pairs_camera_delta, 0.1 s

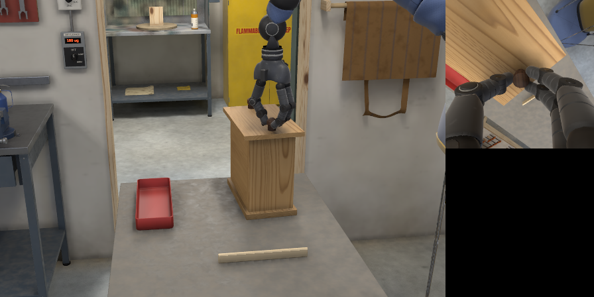R 141 -84 1670, 1 95 32, 81 18 -56, 19, tips 0 -22 177, 15 20 178, -15 20 178. Base. Camera 797, -1 -94 -34

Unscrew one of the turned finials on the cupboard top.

position x=+1 y=-1 z=+0 rotation rx=-0.4 ry=-22.8 rz=-7.8 grip=-14 thumb thumb_x=+0 thumb_y=+9 thumb_z=-3 index index_x=+0 index_y=-7 index_z=-2 middle middle_x=+0 middle_y=-6 middle_z=-2 | base forward=+0 left=+0 turn_left=+0.0
